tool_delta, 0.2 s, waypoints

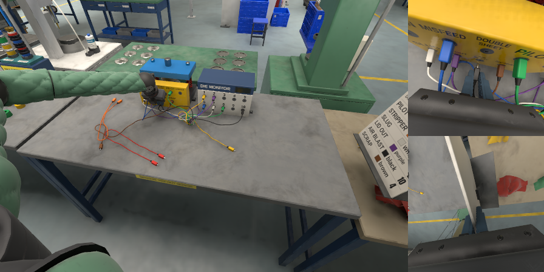R 686 290 428, -20 98 3, 96 20 -20, 4. L -241 614 869, 10 87 49, 98 0 -21, 12. Base. Head 19 45. Camera 669, 0 71 71, 100 0 0

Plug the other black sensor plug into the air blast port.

R499499496500501500496 L500500500500500501488 B500500500
